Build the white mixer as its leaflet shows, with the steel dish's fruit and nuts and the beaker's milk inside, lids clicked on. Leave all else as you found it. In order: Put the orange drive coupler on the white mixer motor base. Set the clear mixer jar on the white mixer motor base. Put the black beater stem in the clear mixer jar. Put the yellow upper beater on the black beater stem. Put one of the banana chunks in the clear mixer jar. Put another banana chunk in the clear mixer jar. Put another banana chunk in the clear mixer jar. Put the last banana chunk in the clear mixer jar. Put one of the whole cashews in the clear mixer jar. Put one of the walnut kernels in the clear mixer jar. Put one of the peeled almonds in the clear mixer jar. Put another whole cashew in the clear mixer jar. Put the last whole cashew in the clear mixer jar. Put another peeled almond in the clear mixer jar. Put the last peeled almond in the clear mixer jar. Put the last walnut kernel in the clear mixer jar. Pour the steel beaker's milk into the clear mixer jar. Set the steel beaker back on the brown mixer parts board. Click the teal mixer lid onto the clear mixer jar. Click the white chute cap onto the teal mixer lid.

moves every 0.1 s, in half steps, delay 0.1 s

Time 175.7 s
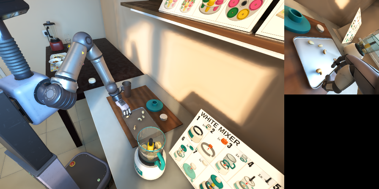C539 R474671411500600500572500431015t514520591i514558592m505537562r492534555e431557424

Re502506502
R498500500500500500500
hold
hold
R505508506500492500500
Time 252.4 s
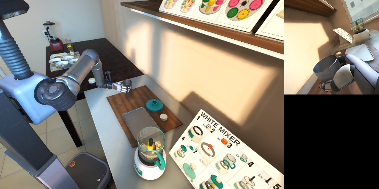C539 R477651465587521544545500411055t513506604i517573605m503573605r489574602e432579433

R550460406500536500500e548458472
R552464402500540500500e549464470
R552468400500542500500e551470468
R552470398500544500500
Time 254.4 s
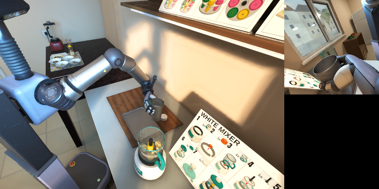C539 R523629379564522427425500434055t511506604i517573605m503573605r489574602e470569398

R557472396500538498500
R554472400500534498500t504538492r501493500
R550474408500528498500
R541478421500520500500
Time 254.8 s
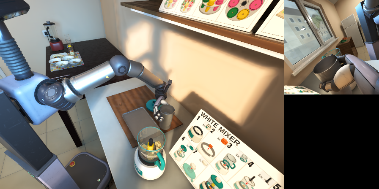C539 R532625364549522416414501449055t512506604i517573605m503573605r489574602e475573392

R531482438
R518484457502504494500
R502484474510500481500
R491484485515500469500
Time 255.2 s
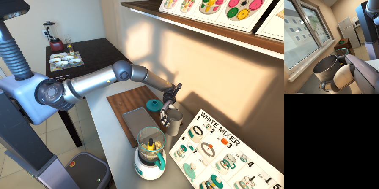C539 R537622353544522413411504456055t512505604i517573605m503573605r489574602e478575386

R483482491519500461500e488444469
R481482492522500458500e485440465
R479482492522500458500
R477480490522500458500
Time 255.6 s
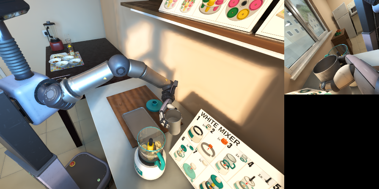C539 R535620351550521416415529457055t512505604i517573605m503573605r489574602e476565381

R475480490522502458500
R473482488522502456500
R471484488522500456500
R475486490519500463500
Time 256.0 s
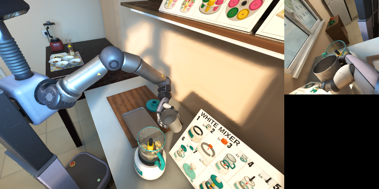C539 R531617350554518418425554462055t512506604i518573605m504573605r489574602e470555376

hold
R490494497
hold
hold
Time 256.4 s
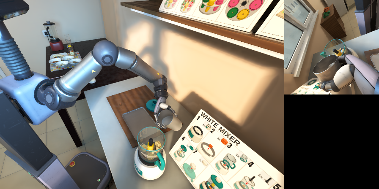C539 R529617349556517419431563465055t512506604i518573605m504573605r489574602e468551374

hold
hold
hold
hold
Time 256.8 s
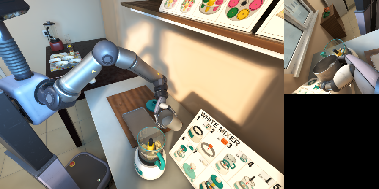C539 R529617349556517419430563465055t512506604i518573605m504573605r489574602e468551374

R496496502
hold
hold
hold
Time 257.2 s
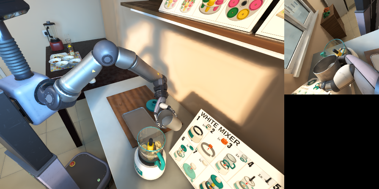C539 R529616349556517419430563465055t512506604i518573605m504573605r489574602e467551374

hold
R488494497507500487500
R479490492512500475500
R473488490517500465500e462458501
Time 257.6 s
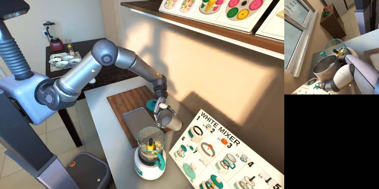C539 R528616349557516419434568467055t512506604i518573605m504573605r489574602e466549373

R473488488517502465500e457458515
R479492492517502467500e460466529
R484494495516500471500e463472533
R488496497514500473500e467478533
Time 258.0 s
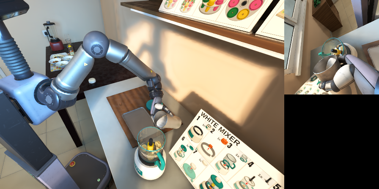C539 R525615347559512420448582474055t512506604i518573605m504574605r489574602e459543377

R488494495514500475500e470482526
R488496495514500475500e472486528
R488494495512500475500e471488530
R488496497512500475500e474488528
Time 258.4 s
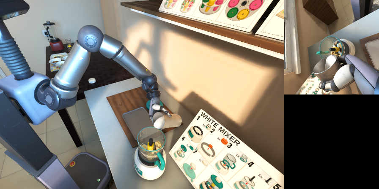C539 R523614346561510421461590481055t512506604i518573605m504573605r489574602e454540382

R488496497512500477500t503540490i499475496m500485498r500495500
R490496497512500477500
R490494497514500475500
R490494497514500475500
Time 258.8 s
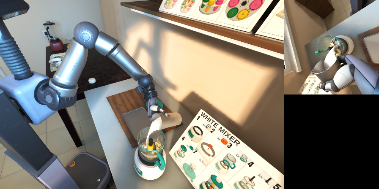C539 R522614346562507422472595486055t512506604i517573605m503574605r489575602e451538384

R490494497512500475500
R490494497512500475500
R490496497512500475500
R490496497514500475500
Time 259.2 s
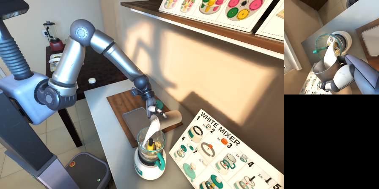C539 R521613345563503422486599493055t512506604i517573605m503574605r489575602e447537387

R488496497514500475500
R488494495514500473500
R488494495512500473500
R488492495514500471500e477522560
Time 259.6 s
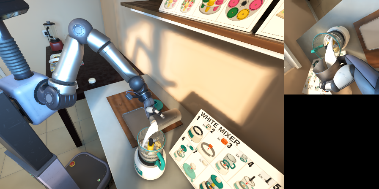C539 R519613344563499422503600502055t512506604i517573605m503573605r489574602e442538396

R486492495515500469500e476530568
R484492495517502469500e480520547
R482494495517502469500e487490493
R484496495517502469500e495464441
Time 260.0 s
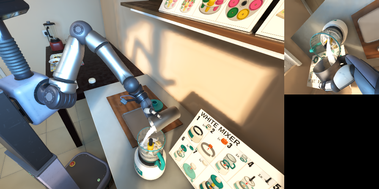C539 R518612344563495422518598508055t512506604i517573605m503573605r489574602e439541403

R486496495516500471500e501456418
R488496495514498473500e503464420
R490496497512498475500
R492496501510498481500
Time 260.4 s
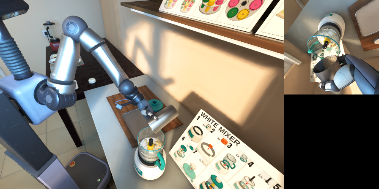C539 R515611342561492421535592517055t512506604i517573605m503573605r489574602e439534390

R494496502507500487500e502494480
hold
R498498502500500498500e499506518
Re499506518
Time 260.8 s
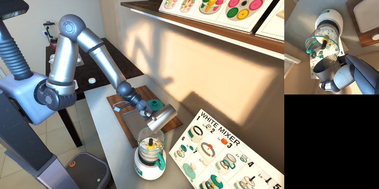C539 R515611342561491421540589520055t512506604i517573605m503573605r489574602e439533388

hold
R498498500
hold
hold
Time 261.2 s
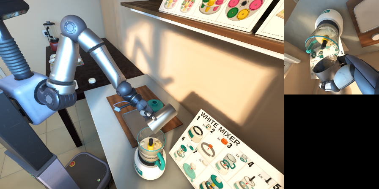C539 R515611342561491421540590520055t512506604i517573605m503573605r489574602e438534390

hold
hold
hold
hold
